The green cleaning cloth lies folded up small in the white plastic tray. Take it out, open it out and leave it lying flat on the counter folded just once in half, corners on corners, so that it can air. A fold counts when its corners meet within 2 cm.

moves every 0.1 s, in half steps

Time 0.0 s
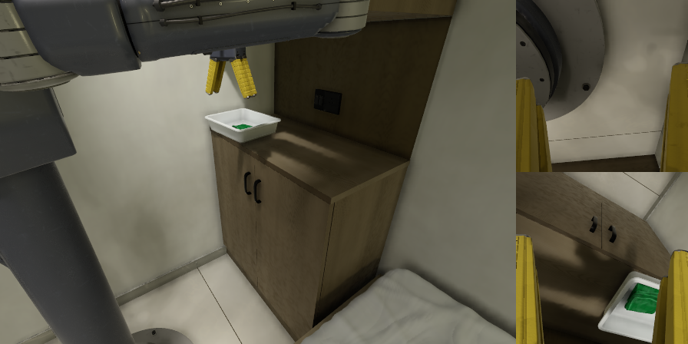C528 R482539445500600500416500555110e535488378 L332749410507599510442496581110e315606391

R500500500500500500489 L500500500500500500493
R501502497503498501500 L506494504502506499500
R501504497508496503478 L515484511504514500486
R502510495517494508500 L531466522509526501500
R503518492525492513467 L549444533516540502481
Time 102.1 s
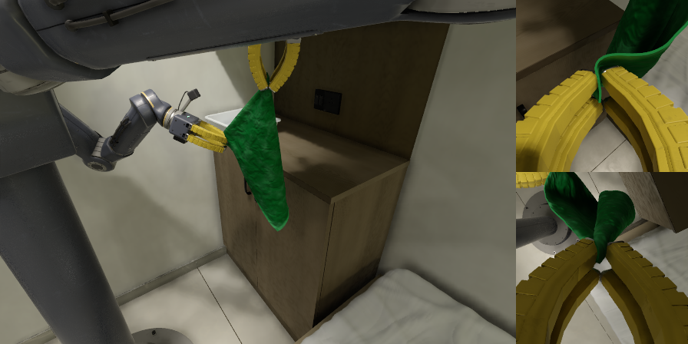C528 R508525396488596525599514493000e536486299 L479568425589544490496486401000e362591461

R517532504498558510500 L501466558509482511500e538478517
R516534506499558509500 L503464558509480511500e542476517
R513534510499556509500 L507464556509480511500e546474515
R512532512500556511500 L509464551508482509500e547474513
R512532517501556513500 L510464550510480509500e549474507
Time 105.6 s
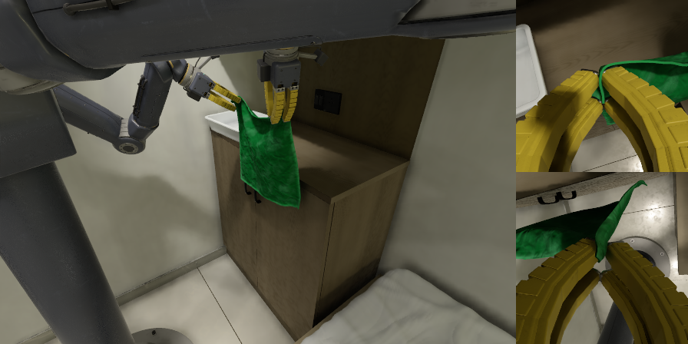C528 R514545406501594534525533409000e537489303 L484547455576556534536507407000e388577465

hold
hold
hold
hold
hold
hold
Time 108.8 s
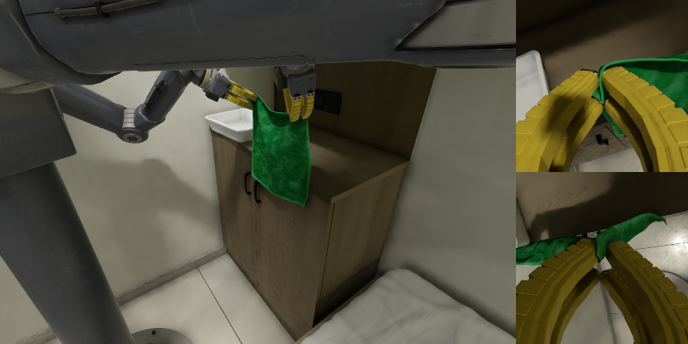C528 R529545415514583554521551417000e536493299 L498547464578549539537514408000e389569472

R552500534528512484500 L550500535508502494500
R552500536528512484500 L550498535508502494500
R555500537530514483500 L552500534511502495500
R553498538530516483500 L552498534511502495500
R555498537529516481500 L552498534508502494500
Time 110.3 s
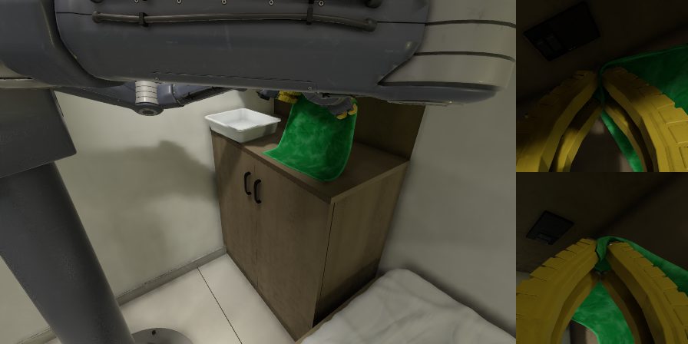C528 R570548443552542575520579442000e541503314 L538549491583537542535525410000e405547478

R537530526499504503500 L536530524502502504500
R533538521496504506500 L534538523502502506500
R529546518494502507500 L528548521501502508500
R527552517492502508500 L525552518501502508500
R522552515492502508500 L519550514501502508500
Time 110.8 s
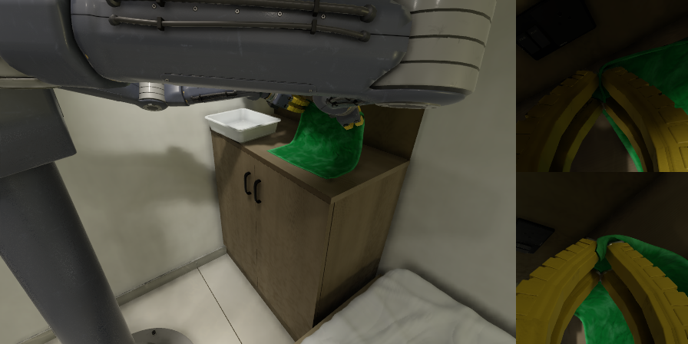C528 R578559449551548571515577438000e542506324 L547561497581541542532529410000e412542474

R515546509492502508500e504500529 L514546512499504509500
R503542501493500509500 L502542504500504511500
R495536493493500509500 L492538497500504511500
R483532486491500510500 L479534487500504511500
R470528480491498510500 L471530482501506513500
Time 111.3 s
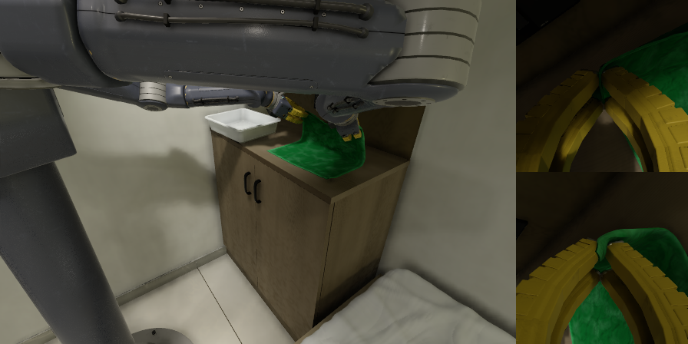C528 R577570448547557568508574433000e542506327 L545571496578549539526532409000e413542473

R460522473494498511500 L461524475501506513500
R458520468494500511500 L455518471498506512500e465526519
R459518470493500509500 L457516471498508512500
R460514473493498509500 L461516475500506511500
R468512477495498509500 L468512481499504509500
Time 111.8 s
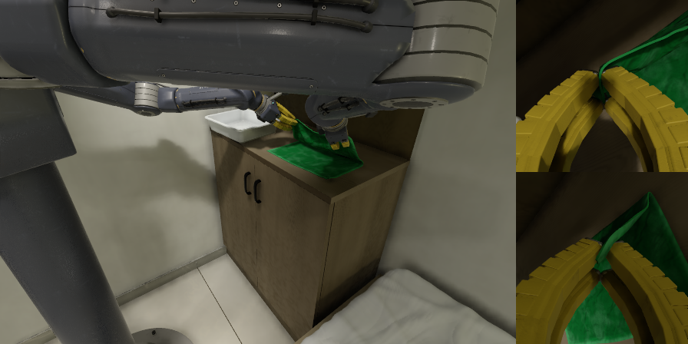C528 R566574440540564565502570429000e542505322 L534576489575556535517534408000e405547478

R475510482496498506500 L475510482499504507500
R483508490496498506500 L483508490
R491504493 L489506494499502503500
hold
R499500498
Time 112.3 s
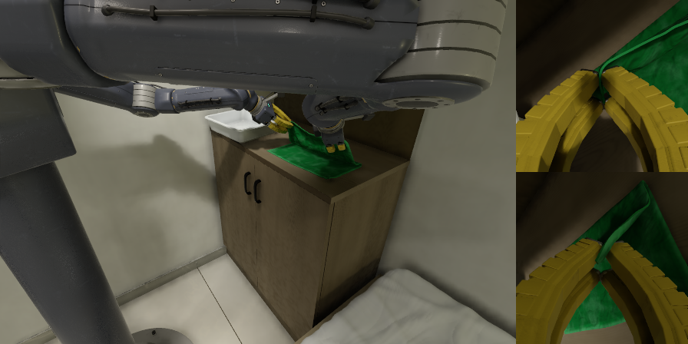C528 R563576438538567564501569428000e542504320 L530577487574559533515534407000e401549480

R500500500
hold
hold
hold
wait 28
R497504497501502502500 L496502495501502502500
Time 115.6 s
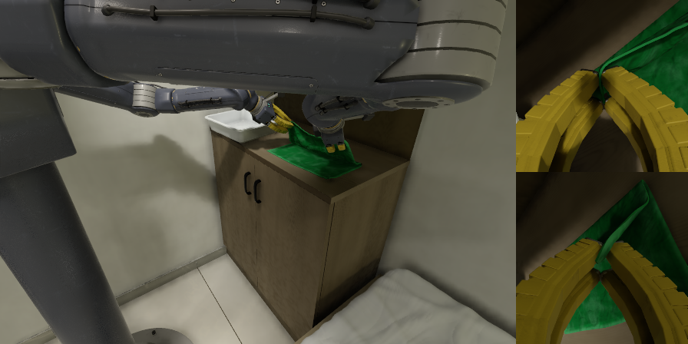C528 R563576438538567564501569428000e542504320 L530577487574559533514534407000e402549480

R491510493502504504500 L489506489502504506500
R483516486503506507500 L478514483504506509500
R478522479504508509500 L470520480504508514500
R475528476503510512500 L466522476504510515500
R473530479503510512500 L467524475504510515500
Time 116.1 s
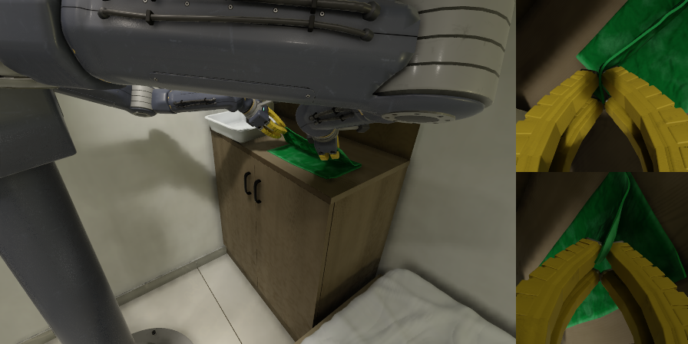C528 R558581433537568563490570430000e541507317 L523582482570565530504538408000e398549482

R476532480504508509500 L470528476504510514500
R480536478504508509500 L474532481503510512500
R481538482504508509500 L475534482503508512500
R483534486503506507500 L478532483502508510500e490514498
R487526490501504506500 L484522487501506506500
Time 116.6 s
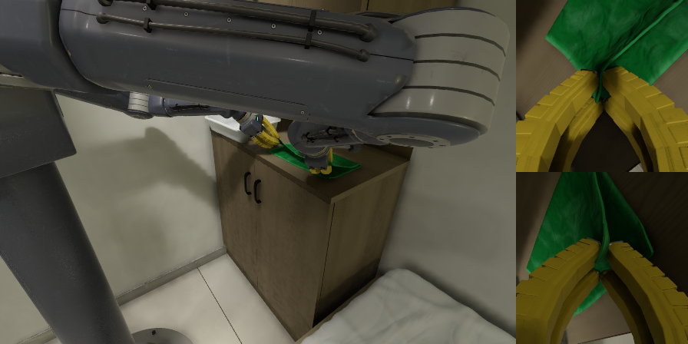C528 R552590428536569563480571433000e540512314 L517590477565571527493541409000e395552483

R492518492 L490514491500504504500
R497508497501502502500 L496508495
L499504498501500502500
hold
R500500500
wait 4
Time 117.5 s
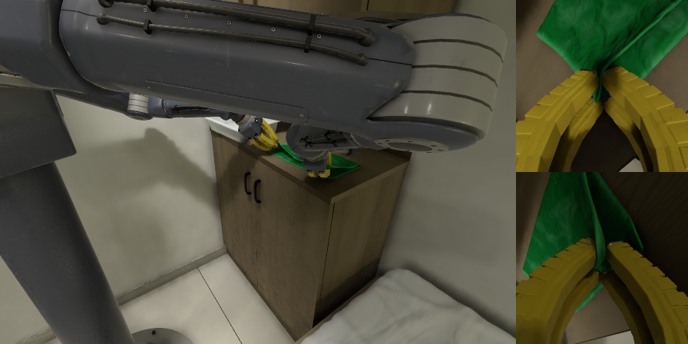C528 R552592428536569563478571433000e540513314 L516591476564572526492541409000e395552483

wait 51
R500498500500500500510 L498498501500500500510
R500498500500500500520 L498498501500500500521
R499496498 L500496500
R497494499500500500515 L499496498500500500519
R497494499 L499496498
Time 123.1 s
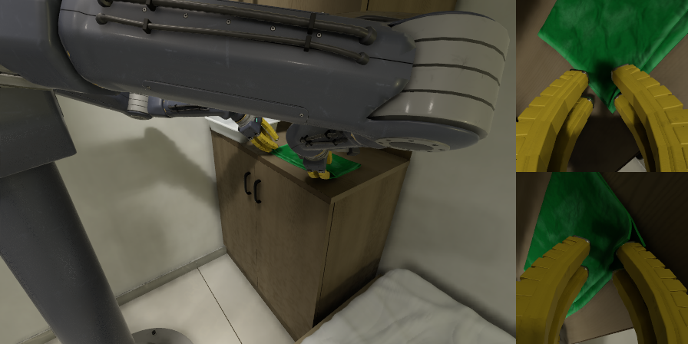C528 R552591428536569563478571433024e540513313 L516591476564572526491541409023e395552483

R497496499e501492502 L497496499
R499496498 L497496499
R497496497 L495496498
R489494489 L486494493
R483488481500500500507 L477490488500500500507
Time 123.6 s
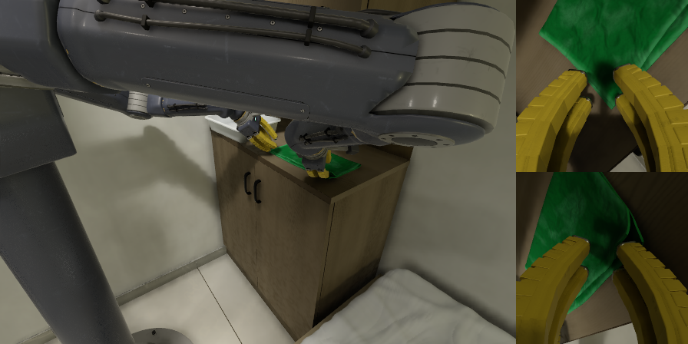C528 R550590427536569563478571433024e540511312 L514589475564572526492541409024e393552484

R480484478 L471488484
R479484476497498499524 L471484482498498501525
R479476476493494499500 L472476479493494499500
R479466476490490498526 L473466479488486497538
R479458476485486496500 L475458476483480496500
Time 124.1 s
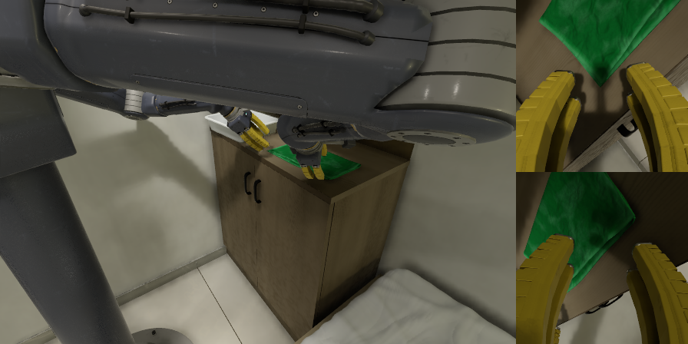C528 R545584420534571561482569430059e538508306 L506584470564572526497536407054e389554486

R478456475481484495524 L476452473481476495529
R478452475481482495500 L476448475481474495500e508508488
R479454476481482495500 L478450475481474495500
R483464481484484498500 L482462479485480496500
R488474488488488498500 L486474487490486498500
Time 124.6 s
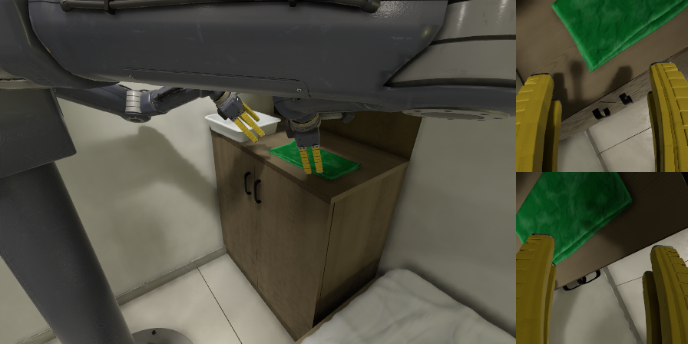C528 R539572414528580554496557418084e537501300 L500571464562574527519520404084e391555484

R495486493 L492486492493492499500
hold
hold
hold
hold
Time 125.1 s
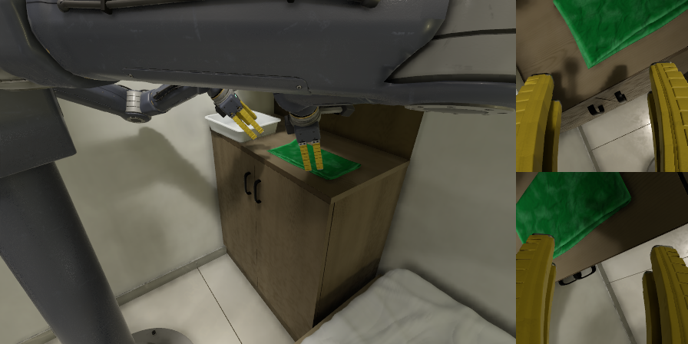C528 R538570413528581552498555416084e537500300 L499569463561574527522517404084e391555484

hold
hold
hold
hold
hold
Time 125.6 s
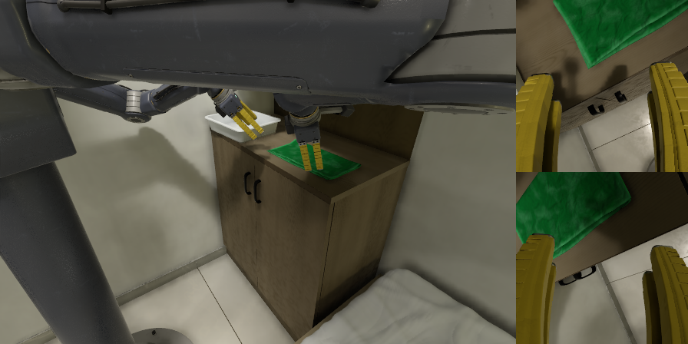C528 R538570413527581552498555416084e537501300 L499569463561574527522517404084e391555484

done
